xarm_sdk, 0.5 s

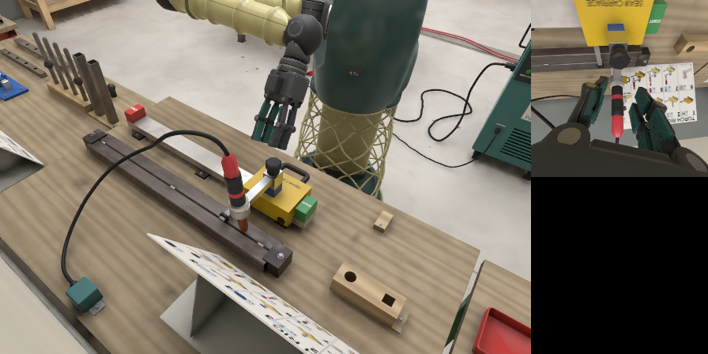R 793 -107 1107, 64 -8 -77, 45 85 29, 47. Base. Camera 1385 93 1611, -66 -24 -71, -35 94 1
arm.set_servo_cartesian([793.2, -107.0, 1106.8, 159.6, 35.0, 139.9])
arm.set_gripper_position(354)
base.move(0.0, 0.0, 0.0)

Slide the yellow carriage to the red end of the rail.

arm.set_servo_cartesian([729.6, -84.2, 1063.2, 154.0, 19.2, 108.0])
base.move(-0.1, 0.0, 0.0)
